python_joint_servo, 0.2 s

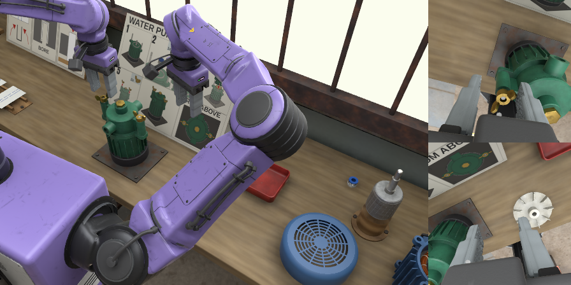R joints 135 31 60 99 96 99 -134, 476 -115 230, 1 0 -100, -36 -93 0, 44. L joints 140 33 52 107 -25 -90 81, 458 132 200, 0 0 -100, 0 -100 0, 44. Torso joints 675. Base. Camera -149 -490 863, 62 30 -72, 46 -89 2
right.servo_j([2.358, 0.546, 1.050, 1.734, 1.672, 1.727, -2.330])
right.gripper.move(0.044)
left.servo_j([2.449, 0.578, 0.900, 1.864, -0.440, -1.573, 1.413])
left.gripper.move(0.044)
torso.move(0.675)
base.move(0.000, 0.000, 0.000)

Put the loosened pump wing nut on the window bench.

right.servo_j([2.359, 0.550, 1.050, 1.738, 1.672, 1.727, -2.330])
left.servo_j([2.449, 0.581, 0.910, 1.884, -0.450, -1.565, 1.432])
